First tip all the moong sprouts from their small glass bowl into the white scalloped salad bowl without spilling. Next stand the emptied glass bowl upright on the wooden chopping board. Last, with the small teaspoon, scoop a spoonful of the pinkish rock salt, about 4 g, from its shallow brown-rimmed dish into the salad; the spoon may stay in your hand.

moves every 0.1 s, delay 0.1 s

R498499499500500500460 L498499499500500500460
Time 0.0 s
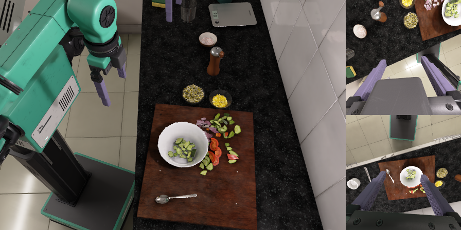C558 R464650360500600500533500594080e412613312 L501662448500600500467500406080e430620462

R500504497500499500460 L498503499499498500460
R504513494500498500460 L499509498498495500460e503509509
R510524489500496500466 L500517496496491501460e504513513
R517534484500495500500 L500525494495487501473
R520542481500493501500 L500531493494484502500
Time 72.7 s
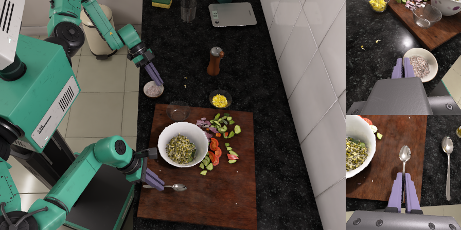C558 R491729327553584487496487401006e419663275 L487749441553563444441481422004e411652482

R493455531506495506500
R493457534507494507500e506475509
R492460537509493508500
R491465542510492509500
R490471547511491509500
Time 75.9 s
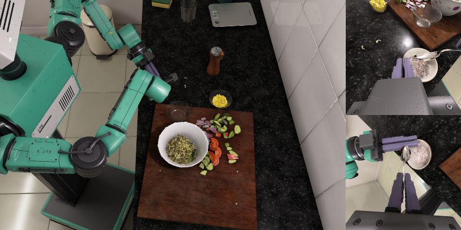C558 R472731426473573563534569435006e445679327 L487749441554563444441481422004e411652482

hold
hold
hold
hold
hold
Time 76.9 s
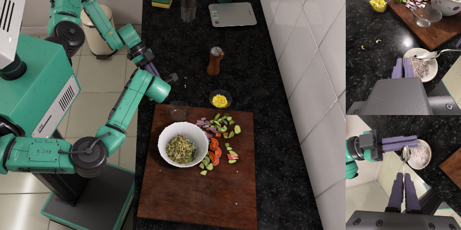C558 R472731426473573563534569435006e445679327 L487749441554563444441481422004e411652482

hold
hold
hold
hold
hold
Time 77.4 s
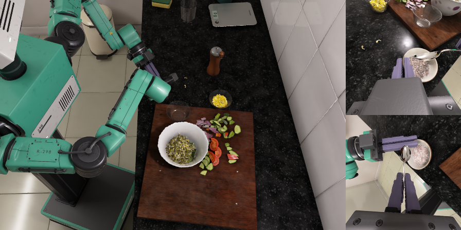C558 R472731426473573563534569435006e445679327 L487749441554563444441481422004e411652482

hold
hold
hold
hold
hold
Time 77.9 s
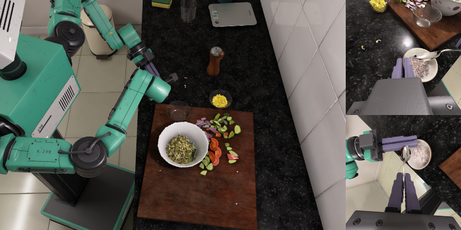C558 R472731426473573563534569435006e445679327 L487749441554563444441481422004e411652482

hold
hold
hold
hold
hold
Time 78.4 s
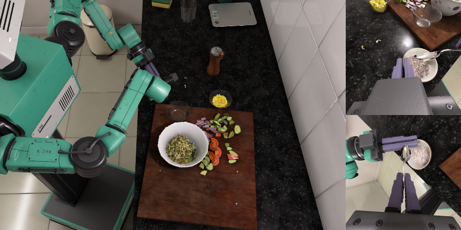C558 R472731426473573563534569435006e445679327 L487749441554563444441481422004e411652482

hold
hold
hold
hold
hold
hold
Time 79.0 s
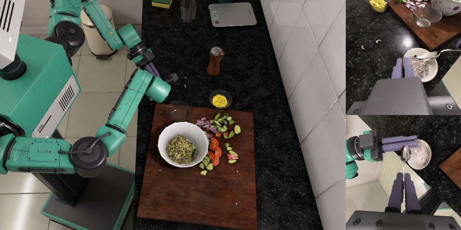C558 R472731426473573563534569435006e445679327 L487749441554563444441481422004e411652482

hold
hold
hold
hold
hold
